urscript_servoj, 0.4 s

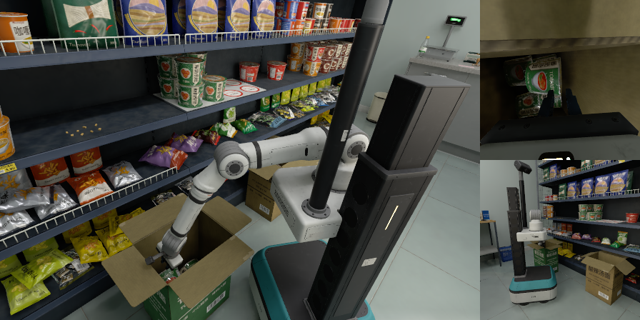R joints -89 91 65 -54 22 17, 133 628 362, 30 18 -94, 79 51 35, 22. Torso joints 366. Base. Camera -624 585 1330, 81 -25 -52, -25 -96 8
servoj([-1.5613, 1.5876, 1.1259, -0.9430, 0.3801, 0.2967])
rq_move(203)
set_torso([0.366])
set_base([0.000, 0.000, 0.0000])

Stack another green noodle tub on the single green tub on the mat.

servoj([-1.5593, 1.6239, 1.0877, -0.9464, 0.3752, 0.2973])
set_base([0.000, 0.000, 0.0001])
